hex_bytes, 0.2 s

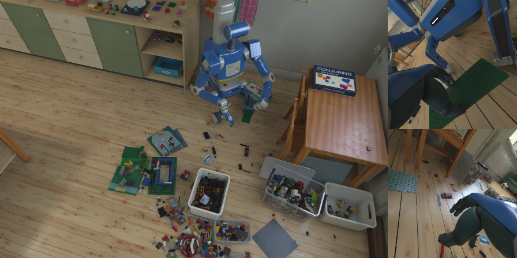R 352 1957 1526, 10 99 6, 47 0 -88, 60, tips 15 9 124, 21 84 125, 4 84 125. L 547 1966 1651, 0 100 0, 94 0 -33, 62, tips 14 -10 124, 21 -86 125, 4 -89 125. Base. Camera 2138, 1 80 60, 100 -1 0

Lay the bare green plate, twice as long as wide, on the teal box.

8008008008008008005F280080080080080080080080080080080080080080080082680080080080080080080080080083F6CC946
